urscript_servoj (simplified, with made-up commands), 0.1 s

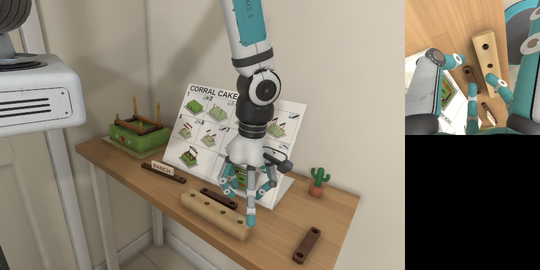R joints 20 44 117 2 19 -147, 475 -146 912, 0 1 -100, -57 82 1, 47, tips 0 -31 146, 112 -36 130, 19 25 146, -18 25 146, -106 -34 136. Torso joints 841. Base. Camera 118 -485 1257, 52 76 -39, 83 -55 3
servoj([0.3476, 0.7691, 2.0443, 0.0374, 0.3360, -2.5626])
rq_move(180)
set_thumb([0.000, -0.031, 0.146])
set_index([0.112, -0.036, 0.130])
set_middle([0.019, 0.025, 0.146])
set_ring([-0.018, 0.025, 0.146])
set_little([-0.106, -0.034, 0.136])
set_torso([0.841])
set_base([0.000, 0.000, 0.0000])

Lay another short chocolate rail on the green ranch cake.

servoj([0.4297, 0.8612, 1.8887, 0.0169, 0.3935, -2.4767])
set_index([0.113, -0.036, 0.129])
set_middle([0.018, 0.024, 0.146])
set_ring([-0.019, 0.025, 0.146])
set_little([-0.110, -0.035, 0.132])
